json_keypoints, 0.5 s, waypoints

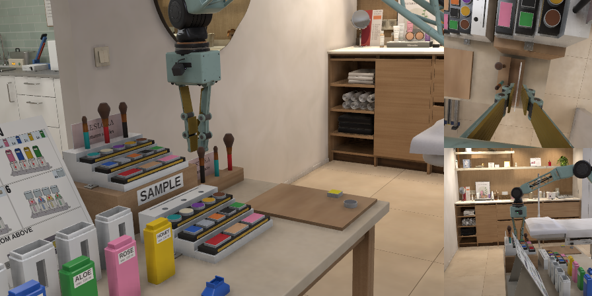R 980 -276 119, 0 1 -100, 100 1 0, 20. Camera 93 798 455, 58 -77 -25, -81 -59 -5
{"arm": {"points": [979.4, -276.4, 238.8, 959.7, -275.7, 118.7, 999.7, -275.4, 118.8]}}

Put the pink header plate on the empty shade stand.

{"arm": {"points": [978.3, -275.1, 205.1, 959.6, -275.4, 84.9, 999.6, -275.1, 85.3]}}
